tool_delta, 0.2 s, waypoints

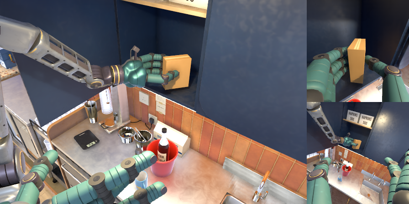R -142 400 325, 36 7 93, 90 -30 -32, 202, tips 0 -119 232, 37 164 207, 0 116 235, -37 165 206. L 77 516 956, 91 11 39, 39 0 -92, 45, tips 0 38 231, 37 -36 234, 0 -36 234, -37 -37 234. Camera 636, 0 59 81, 100 0 0

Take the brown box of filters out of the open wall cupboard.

R500500499500500500500t500500500i500500500r500499500 L500501497501499500485t500489497i500505498m500506498r500506499
